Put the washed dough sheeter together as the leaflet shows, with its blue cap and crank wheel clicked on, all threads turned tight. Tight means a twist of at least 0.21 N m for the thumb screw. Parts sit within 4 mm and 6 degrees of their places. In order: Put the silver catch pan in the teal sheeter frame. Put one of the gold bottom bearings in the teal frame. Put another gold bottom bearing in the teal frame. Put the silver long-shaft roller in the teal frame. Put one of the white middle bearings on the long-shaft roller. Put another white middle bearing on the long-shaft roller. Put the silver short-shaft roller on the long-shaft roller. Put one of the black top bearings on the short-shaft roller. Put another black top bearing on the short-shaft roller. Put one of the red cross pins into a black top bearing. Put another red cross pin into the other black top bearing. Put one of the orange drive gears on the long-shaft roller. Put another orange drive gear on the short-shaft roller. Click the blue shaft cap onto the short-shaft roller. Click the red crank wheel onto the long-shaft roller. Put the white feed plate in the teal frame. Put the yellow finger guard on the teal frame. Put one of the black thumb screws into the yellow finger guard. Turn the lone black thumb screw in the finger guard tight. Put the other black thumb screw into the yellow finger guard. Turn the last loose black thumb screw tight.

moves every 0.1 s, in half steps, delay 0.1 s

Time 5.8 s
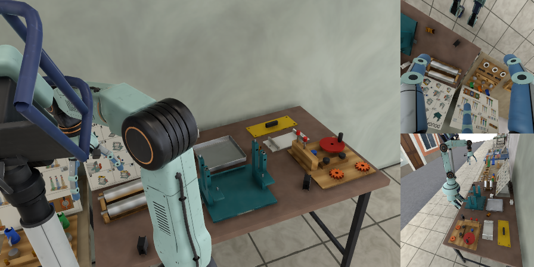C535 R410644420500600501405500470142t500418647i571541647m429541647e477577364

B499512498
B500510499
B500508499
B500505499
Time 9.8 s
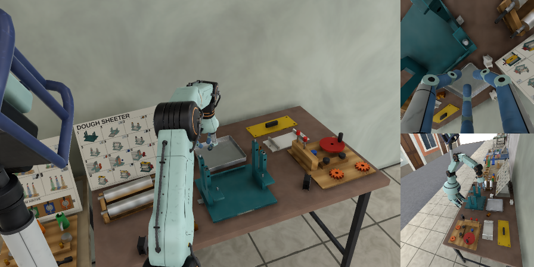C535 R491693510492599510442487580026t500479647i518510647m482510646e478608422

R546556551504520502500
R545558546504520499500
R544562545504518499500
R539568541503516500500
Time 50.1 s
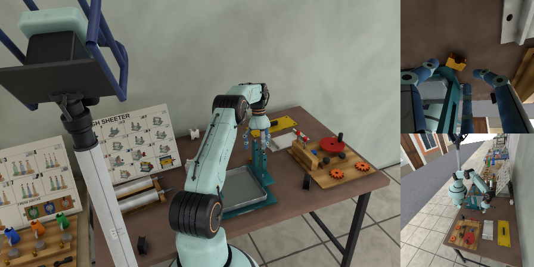C535 R549724540502595468592486465056t500433646i517510649m483510649e513639484

R500500497501500502500t500498500i494497499m506496498
R504506492509500509500i495497499m506497499
R507512485518500514500i495497499m505497499
R507522483519498513500
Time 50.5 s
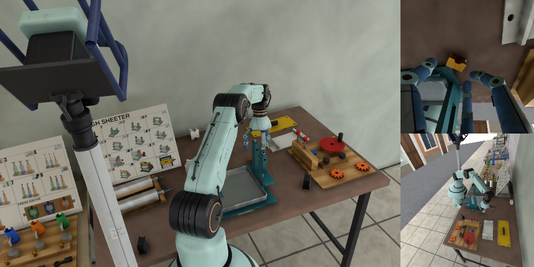C535 R549724540500596471593489464048t500430647i512507648m489506647e514638483

R504530485514498510500i498499499
R500534490506500505500
R499536491
R497534492
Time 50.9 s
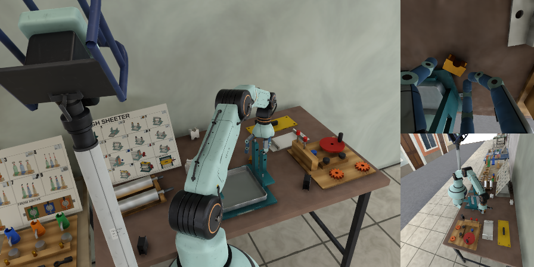C535 R550730537493598480594500465044t500430647i509505647m492505647e516633480

R497526495
R498520497
R498516497
R499510498
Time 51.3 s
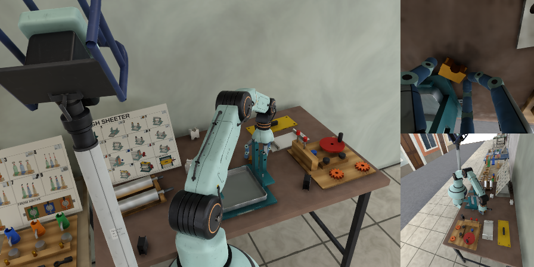C535 R549737536493598480593500464044t500430647i508505646m492505647e517634481

hold
hold
hold
Rt500514500i496498500m505497500
hold
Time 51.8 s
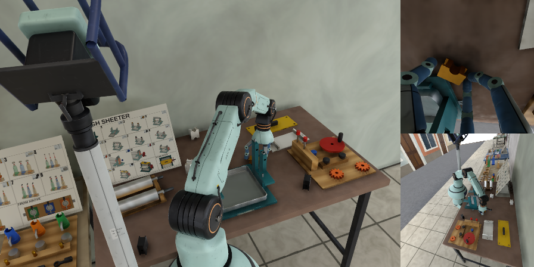C535 R549738536493598480593500464043t500431647i508505647m492505647e517635481

Rt500512500i496497500
Rt500504500i498499499m503499498
Rt500505500i493497496m507497495
Rt500510499i487494491m513493491
Rt500515499i483491488m518491488
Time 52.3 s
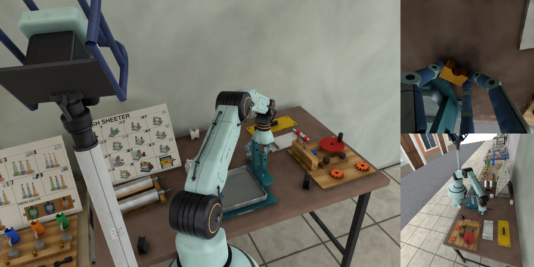C535 R549738536493598480593500464031t500444647i507503647m494503647e517635481

hold
Rt500514499i482492489m519490488
hold
hold
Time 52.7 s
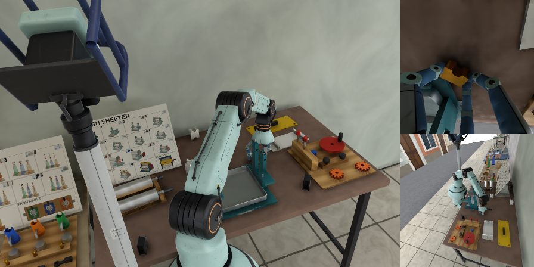C535 R549738536493598480593500464026t500448646i506501646m495502646e517635481

hold
R500488500
R500474500
R500460500
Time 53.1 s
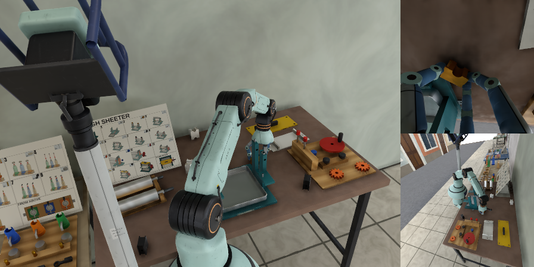C535 R549737536493598480593500465026t500448646i506501646m495502647e516634481

R500452500
R500462500
R500480500
R500492500
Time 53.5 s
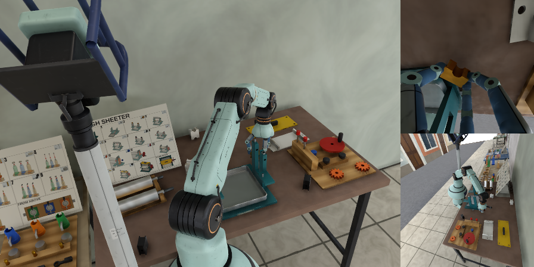C535 R549729536493598481593500464026t500448646i506501646m495502647e516630479

hold
R500498500
hold
hold
R503498500505490514500
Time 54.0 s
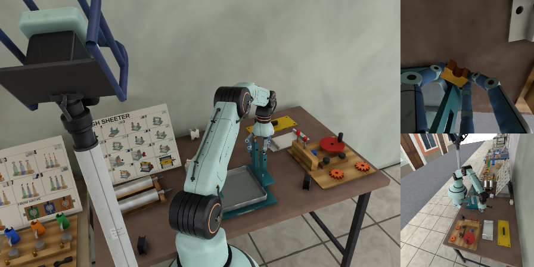C535 R549728536493598480593500464026t500448646i506501646m495502647e515629479

R506498498509482526500
R509500499511478529500
R509500499514478530500
R508498497515480528500
